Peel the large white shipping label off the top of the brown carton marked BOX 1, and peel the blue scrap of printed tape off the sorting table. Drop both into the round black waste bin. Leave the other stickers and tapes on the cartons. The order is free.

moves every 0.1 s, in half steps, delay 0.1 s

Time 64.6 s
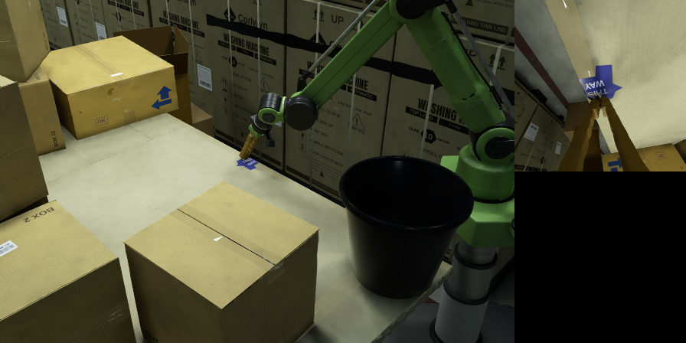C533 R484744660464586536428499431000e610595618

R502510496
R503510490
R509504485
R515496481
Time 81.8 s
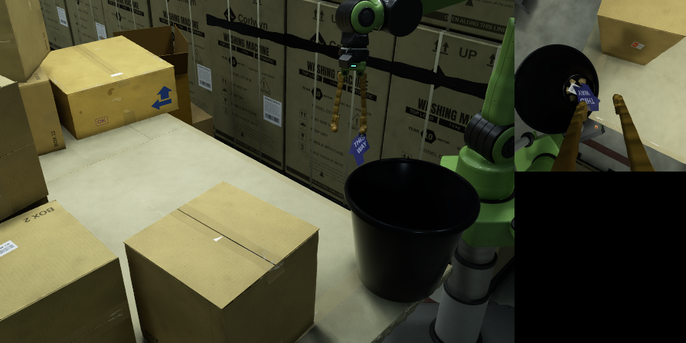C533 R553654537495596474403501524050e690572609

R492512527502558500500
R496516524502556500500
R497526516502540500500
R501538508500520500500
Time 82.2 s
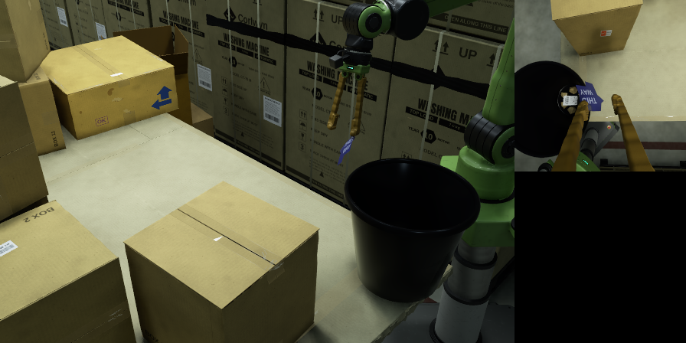C533 R552658542485597479421501562046e695572611

R508542495
R521536484
R530532476
R534532471
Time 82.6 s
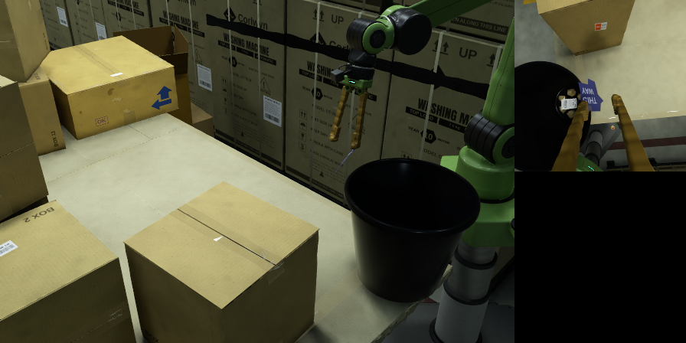C533 R554667541484597480425501566046e695572611

R538532469
R540530469
R534528471
R530524476
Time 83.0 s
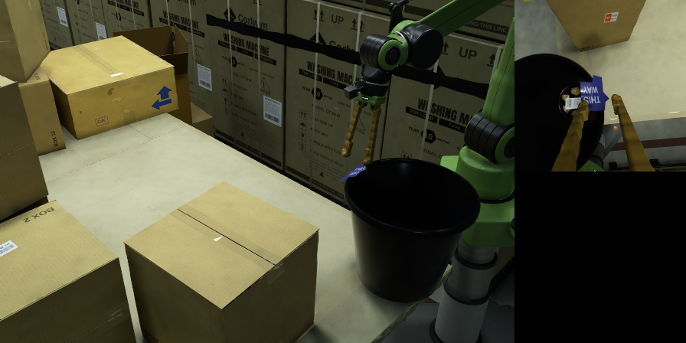C533 R561674534483597480425501566046e696573613

R527518480
R521512484
R513506489
R508504493
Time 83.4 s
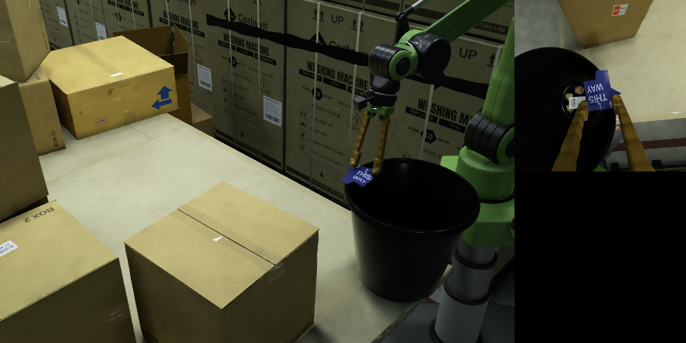C533 R566678530483597480425501566046e696573614

hold
hold
hold
R504500500
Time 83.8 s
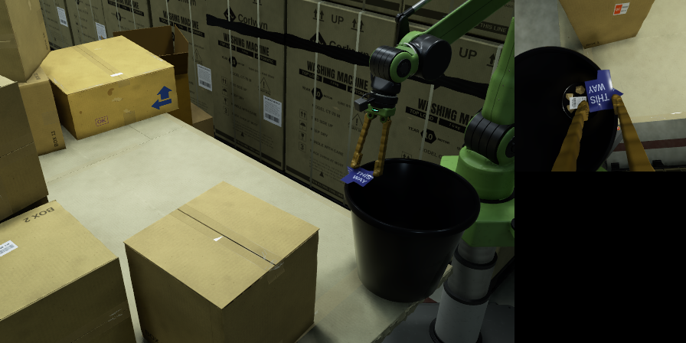C533 R566679530484597480425501566046e696573614

R504502498
R502498500500500500497
R504498500500500500508
hold
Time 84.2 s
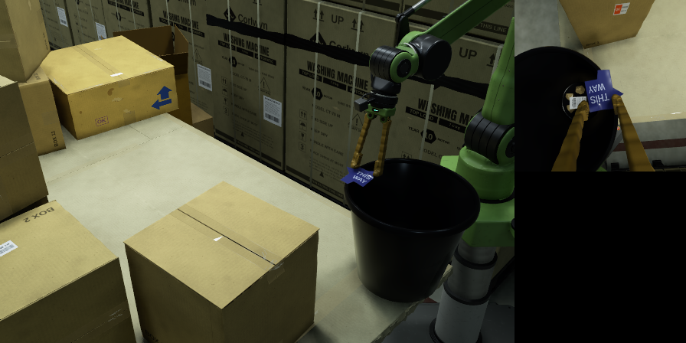C533 R566679530484597480424501566044e696573614

hold
hold
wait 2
R504500498
R504500498500502500511
